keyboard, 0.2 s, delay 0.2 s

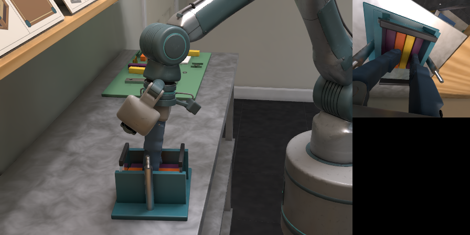R -62 496 865, -14 97 -18, -6 -19 -98, 25. Base. Camera 574, -1 41 91, 100 2 0

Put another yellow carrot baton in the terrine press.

> d3 r21 w5 i5
